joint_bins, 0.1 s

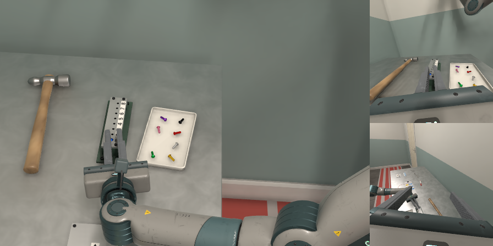R joints 53 36 15 103 85 -107 166, 639 -360 1310, 55 72 -43, 77 -63 -7, 128. L joints 35 1 -27 51 -79 66 -92, 670 -129 853, 5 -99 -14, -100 -6 4, 14. Torso joints 784. Camera 634 815 1839, -9 -70 -71, -100 9 4

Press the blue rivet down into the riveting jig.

128 128 128 128 128 128 128 255 128 128 128 128 128 128 128 27 128
